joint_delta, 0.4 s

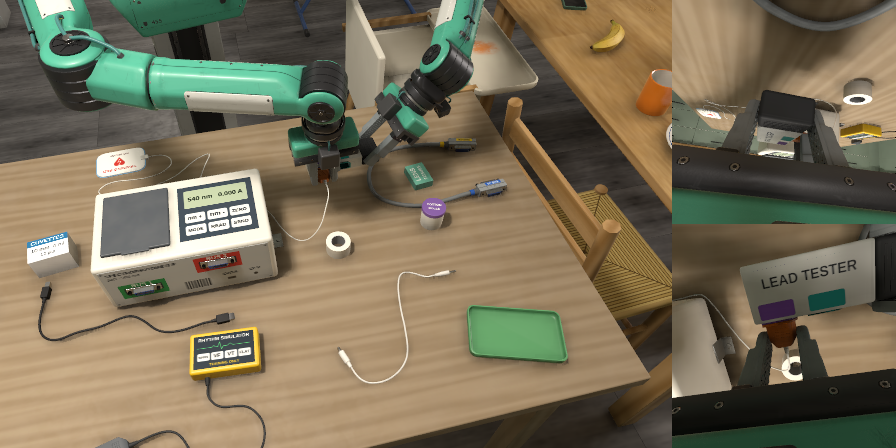R joints 87 -2 -90 61 -86 91 -109, 634 109 114, -12 3 -99, 13 99 1, 26. L joints 94 54 -109 94 135 -55 -74, 598 211 109, -6 -68 -73, 100 -8 -1, 48. Torso joints 591. Base. Camera 1257 -130 817, -57 24 -79, 39 92 -1

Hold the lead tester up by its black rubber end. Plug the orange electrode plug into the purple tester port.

R502483498461497501455474 L503506497509494528523490
